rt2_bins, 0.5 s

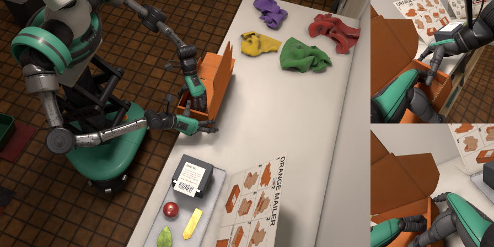R 608 -76 851, 23 83 -51, 95 -31 -9, 96, tips 36 -23 118, 22 105 124, 4 132 119, -10 38 105, -18 34 83. L 537 -35 835, -18 -24 -95, -86 52 3, 96, tips 15 8 122, 23 -99 125, 4 -106 125, -12 -107 122, -28 -104 102. Base. Camera 819 -864 2073, -18 51 -84, 94 34 0

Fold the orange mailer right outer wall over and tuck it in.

0 128 128 128 127 127 127 0 128 128 128 128 128 128 128 128 128 128 128 128 128 128 128 128 128 128 128 128 128 7 128 128 128 127 132 129 128 128 128 128 128 128 128 128 128 128 128 128
